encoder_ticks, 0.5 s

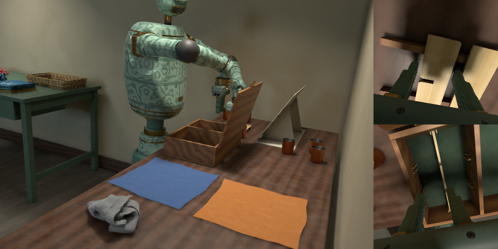R joints 96 31 -104 111 114 -92 111, 405 -105 167, -1 0 -100, -5 -100 0, 35. L joints 73 44 -101 104 -137 82 130, 410 207 26, 0 0 -100, 100 -4 0, 54. Torso joints 384. Base. Camera 846 -1551 516, -37 89 -28, 91 40 7
3143,2397,859,3316,3342,1002,3313,35,2876,2546,901,3228,491,2983,3529,54,384,0,0,2048

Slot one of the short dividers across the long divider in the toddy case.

3143,2397,859,3316,3342,1002,3313,35,2868,2543,901,3218,489,2975,3529,54,384,0,0,2048
